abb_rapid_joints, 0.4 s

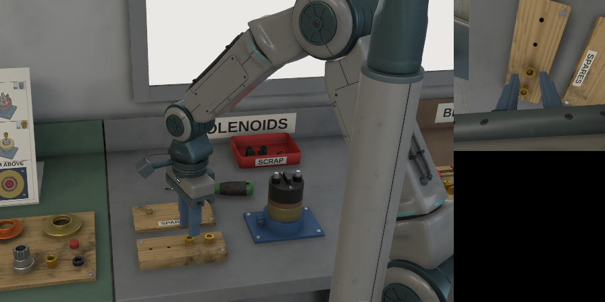R joints -37 26 7 111 -4 43 -69, 398 320 70, 0 0 -100, 89 45 0, 27. Torso joints 497. Base. Camera -545 326 730, 88 -7 -47, -6 -100 3
MoveAbsJ [-37.4,25.8,7.3,111.3,-4.3,43.1,-69.4], vmax, fine, tool0;
g_MoveTo 27.5;
Set_torso [496.5];
Set_base [0.0,0.0,0.0];

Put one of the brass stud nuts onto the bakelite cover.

MoveAbsJ [-37.6,26.4,7.3,111.6,-4.5,42.3,-69.3], vmax, fine, tool0;
